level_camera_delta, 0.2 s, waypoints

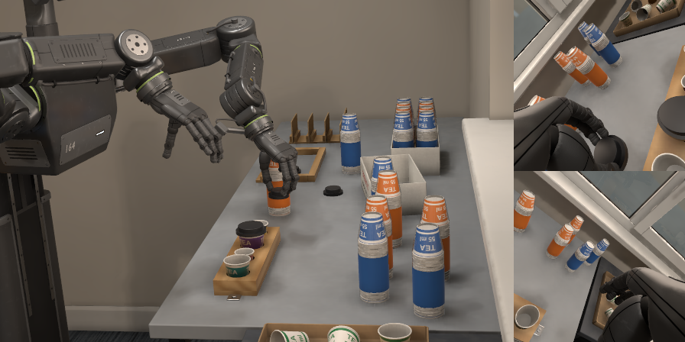R -139 378 1434, 0 100 0, 93 0 -36, 81, tips 13 -10 103, 18 89 104, 3 90 105, -11 90 102, -24 88 86. L 7 529 1683, 0 100 1, -76 -1 65, 28, tips 13 -19 104, 20 -59 105, 6 -59 106, -8 -34 51, -18 -34 46. Base. Camera 653, -2 28 96, 100 7 0

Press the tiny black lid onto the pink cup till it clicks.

R500500500 L468490440499497499485t500495499i500501500m500502499r500500500l500501500 B500500500
